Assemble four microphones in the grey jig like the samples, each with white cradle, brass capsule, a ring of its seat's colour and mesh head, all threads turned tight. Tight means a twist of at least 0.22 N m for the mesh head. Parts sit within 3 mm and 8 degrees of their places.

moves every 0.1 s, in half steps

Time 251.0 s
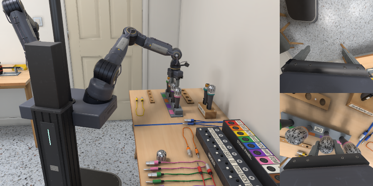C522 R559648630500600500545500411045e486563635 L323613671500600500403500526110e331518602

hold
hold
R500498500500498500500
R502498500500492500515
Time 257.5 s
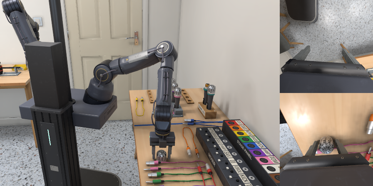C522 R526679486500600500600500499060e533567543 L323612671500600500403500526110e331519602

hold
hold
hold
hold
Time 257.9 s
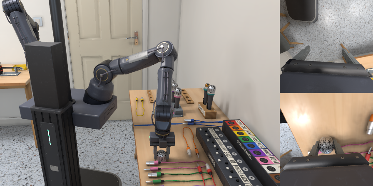C522 R526679486500600500600500500045e533567543 L323612671500600500403500526110e331519602

hold
hold
R500482502500494500500
R501460506500482500500
R503434523500458498500
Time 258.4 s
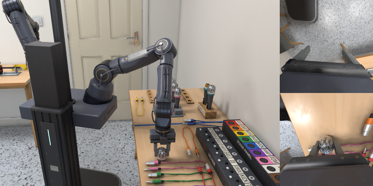C522 R527674487500600500600500509045e532564544 L323612671500600500403500526110e331519602

R506418545500436500500
R511424573500424500500
R514442596500422500500
R515460609502420500500
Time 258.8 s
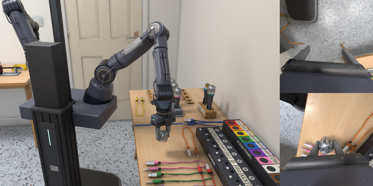C522 R529660503501600500581500559045e523546554 L323612671500600500403500526110e331519602

R516468611502420500500e449434558
R517474609500422500500
R518474613500420500500
R516472611500422500500
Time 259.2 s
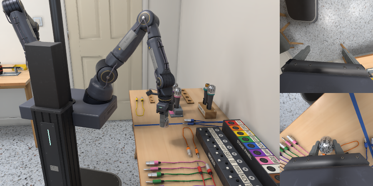C522 R533654527500600500535500594045e512533564 L323612671500600500403500526110e331519602

R518472613500420500500
R517472609500422500500
R516472611500422500500
R516472611502422500500
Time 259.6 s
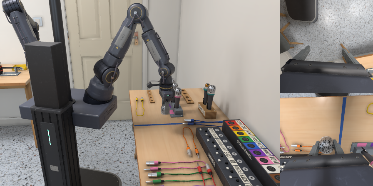C522 R536648550501600500478500598045e499524568 L323612671500600500403500526110e331519602

R518472613502420500500
R519472609500422500500
R518472611500422500500
R517474609500422500500
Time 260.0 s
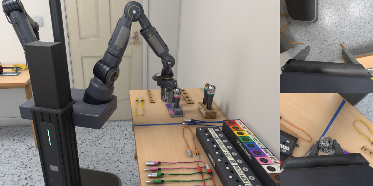C522 R540643574500600500429500570045e494521568 L323612671500600500403500526110e331519602

R516472613500420500500
R516472613502420500500
R518472611502420500500
R519474609500422500500
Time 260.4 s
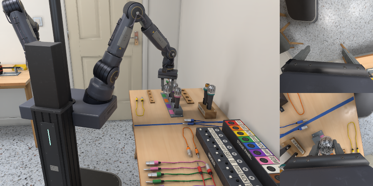C522 R544637597500600500402500519045e494522573 L323612671500600500403500526110e331519602

R517472609500422500500
R516472611500422500500
R516472611502420500500
R518472611502420500500
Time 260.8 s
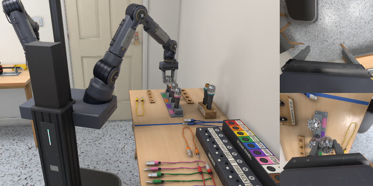C522 R547631621500600500407500462045e497525582 L323613671500600500403500526110e331519602

R517472609502422500500e516524553
R517472609500422498500
R516472613500420498500
R518472611500420500500
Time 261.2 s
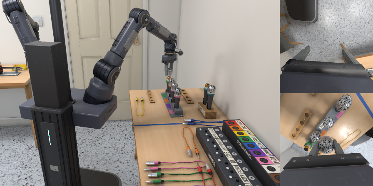C522 R551626645500600499443499418045e501531593 L323613671500600500403500526110e331518602

R517474607502422500500
R519480609502422500500
R517492607502420499500
R514526594502422499500
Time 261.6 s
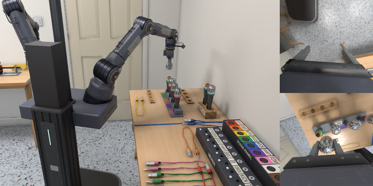C522 R554623667500600500496500400045e507543606 L323613671500600500403500526110e331518602

R512556571502428499500
R507562539500446500500
R505548514500464500500
R502524500502484499500
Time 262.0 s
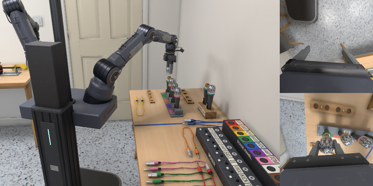C522 R556635675500600500531500405045e511555614 L323612671500600500403500526110e331518602

hold
hold
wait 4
R499498498
R499500498500498500500
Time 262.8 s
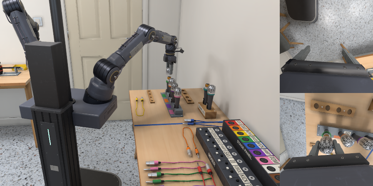C522 R556635675500600500531500405045e511555614 L323613671500600500403500526110e331518602

R500508498500488500500
R502520499500474500500
R502530499500460500500
R500536500500454500500
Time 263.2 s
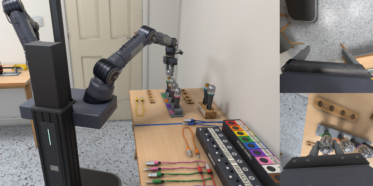C522 R556640675500600500551500414045e512557614 L323612671500600500403500526110e331518602

R500538498500456500500
R499534498500464500500
R499524498500480500500
R498518500
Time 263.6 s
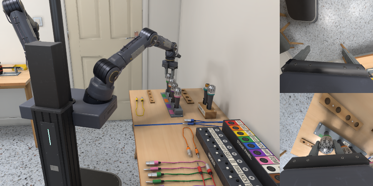C522 R556647675500600500568500426045e514561614 L323612671500600500403500526110e331518602

hold
R500502498
hold
hold
R499502498500536500500
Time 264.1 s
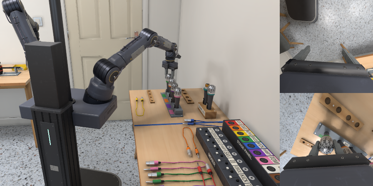C522 R556647675500600500566500425045e514562615 L323613671500600500403500526110e331518602

R499502498500574500500
R499502498500602500500
R499502498500610500500e481498518
R499502498500618500500
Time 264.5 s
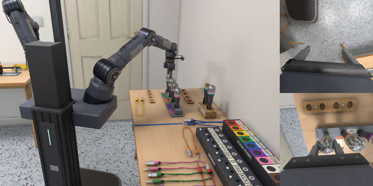C522 R556647675500600500501500400045e512561616 L323613671500600500403500526110e331519602

R498502500500618500500
R498502500500618500500
R498502500500618500500
R500502500500618500500
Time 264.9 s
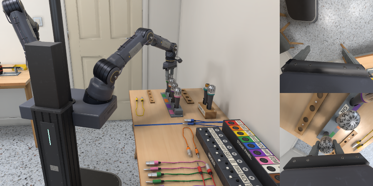C522 R556647675500600500426500433045e509560619 L323613671500600500403500526110e331519602

R500502500500616500500
R500502500500616498500
R498502500502620499500
R500502500502618499500
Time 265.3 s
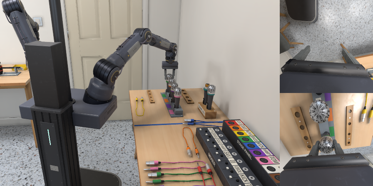C522 R556647675500600500400500509045e506560622 L323613671500600500403500526110e331519602

R500502500502616499500
R502502500500618500500
R502502500500620498500e481508520
R500502500500618498500
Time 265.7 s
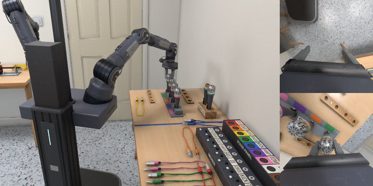C522 R556647675499600499440500580045e503561625 L323612671500600500403500526110e331519602

R500502500502618499500
R502502500502618499500
R502502500500620498500
R500502500500616498500
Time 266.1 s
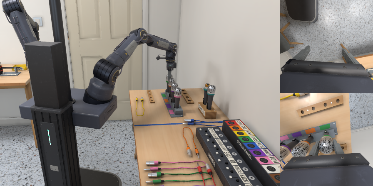C522 R556648675499600500518501598045e500562628 L323613671500600500403500526110e331518602

R500502498500618498500
R502502499500620498500e481512518
R502502499500618498500
R500502498500618498500
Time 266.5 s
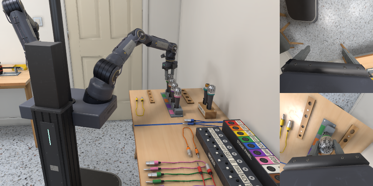C522 R556648675500600500585500552045e497564631 L323613671500600500403500526110e331518602

R500502498500618498500
R500502498500616500500
R500502498500620500500
R500502498500618500500
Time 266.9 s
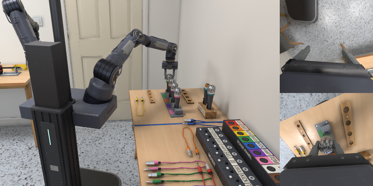C522 R556648675500600500596500472045e495566632 L323613671500600500403500526110e331518602

R500502498500614500500
R498502500500582500500e489516512
R498502500500550500500
R498502500500530500500
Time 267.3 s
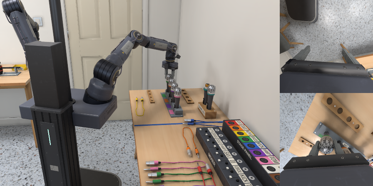C522 R556648675500600500570500428045e493568634 L323613671500600500403500526110e331519602

R499502498500528500500e488518514
R499504496500528500500e476546531
R501504496500526500500e463576541
R498502500498520500500e466596539
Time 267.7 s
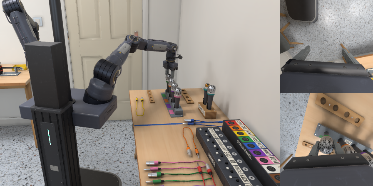C522 R557648674499600501556502417045e488575639 L323612671500600500403500526110e331519602

R498502501e477576525
hold
R498502500
hold
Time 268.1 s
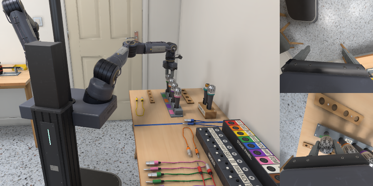C522 R556648675500600500554500416045e485584642 L323613671500600500403500526110e331518602

R500502500500502500510
hold
hold
hold
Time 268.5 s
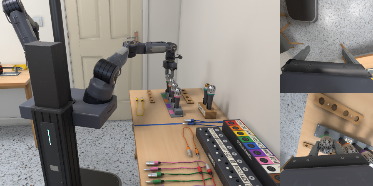C522 R556648675500600500553500415052e486585642 L323613671500600500403500526110e331518602

hold
hold
R499498498502496499500
R499496498502466499500
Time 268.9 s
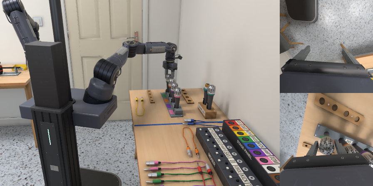C522 R556648675500600500556500417055e485585642 L323612671500600500403500526110e331518602

R499498498500432500500
R500498498500404500500e502502499
R500500498500392500500
R499498498500386500500
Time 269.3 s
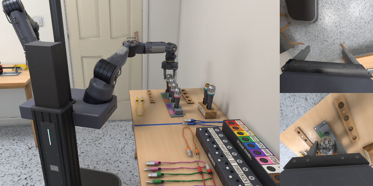C522 R556648675500600500596500472055e485584642 L323613671500600500403500526110e331519602

R499498498500382500500
R499498498500386500500e502496499
R500498498500384500500
R500500498500382500500
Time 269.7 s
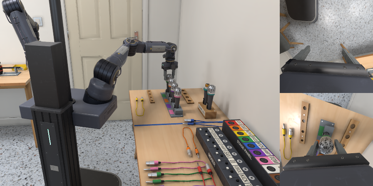C522 R556648675500600500585500553055e485582642 L323613671500600500403500526110e331519602

R500498498500386500500e503494497
R499498498500386500500
R499498498500384500500e500496498
R499498498500386500500
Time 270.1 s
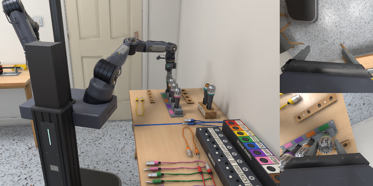C522 R556648675500600500519500598055e486580641 L323613671500600500403500526110e331519602

R500498498500386500500
R500498500500382500500e503494497
R499500498500384500500
R499500498500386500500
